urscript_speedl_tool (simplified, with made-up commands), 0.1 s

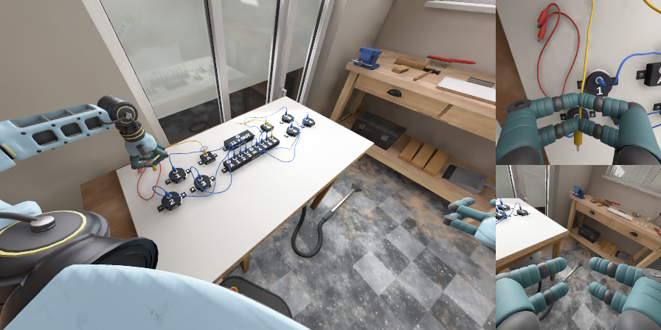R 532 358 181, 36 36 86, 92 -28 -27, 25, tips 19 -21 109, 19 21 109, -19 21 109, -19 -21 109. L -346 462 396, -1 100 2, 86 0 52, 0, tips 19 4 108, 19 -6 108, -19 -6 107, -19 6 107. Base. Head 22 50. Camera 591, 0 76 65, 100 0 0

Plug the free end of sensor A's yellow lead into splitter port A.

right: speedl(in_tool([-0.001, 0.001, 0.005, 0.00, 0.00, 0.00]), a=5)
right: rq_move(197)
right: set_thumb([0.000, 0.000, 0.000])
right: set_index([0.000, 0.000, 0.000])
right: set_middle([0.000, 0.000, 0.000])
right: set_ring([0.000, 0.000, 0.000])
left: speedl(in_tool([-0.024, 0.172, -0.026, -0.02, 0.85, 0.03]), a=5)
left: rq_move(255)
left: set_thumb([0.000, 0.000, 0.000])
left: set_index([0.000, 0.011, -0.010])
left: set_middle([0.000, 0.010, -0.010])
left: set_ring([0.000, -0.005, -0.010])
set_base([0.000, 0.000, 0.00])
set_head([0.00, 0.00])
